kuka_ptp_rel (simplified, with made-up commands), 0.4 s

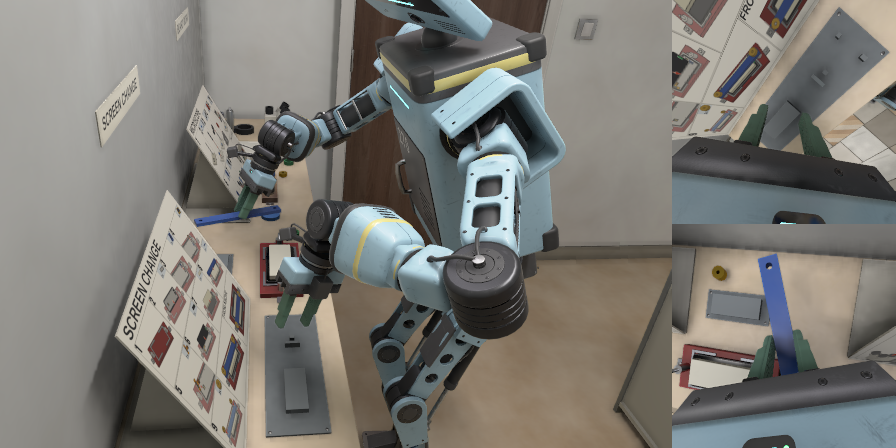R joints 54 38 -52 117 -145 84 39, 477 -159 873, 43 15 -89, 33 -94 0, 26. L joints 66 70 -70 135 -131 80 0, 375 305 888, 31 5 -95, -87 -40 -30, 44. Torso joints 469. Base. Camera 437 1093 1518, -14 -87 -48, -99 13 6

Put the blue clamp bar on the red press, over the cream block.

R: PTP_REL {A1 1.34, A2 1.08, A3 -2.22, A4 1.38, A5 6.42, A6 -4.04, A7 -12.86}
R: GRIP(20.2)
